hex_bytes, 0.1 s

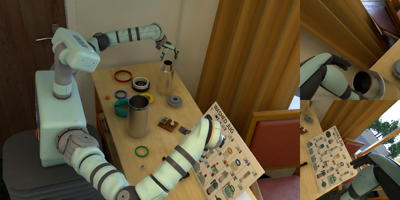R 267 852 710, 0 100 0, 69 0 72, 81, tips 13 -10 103, 18 89 104, 3 90 105. L 183 1046 1532, 0 100 0, -95 0 -31, 75, tips 13 5 105, 18 -83 105, 3 -83 105. Base. Camera 1290, 5 67 74, 100 -7 0

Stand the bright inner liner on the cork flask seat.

8017FB7FE8008008000008008008008008008008008008008037FD81F8008008000F9800800800800800800800800800800800800
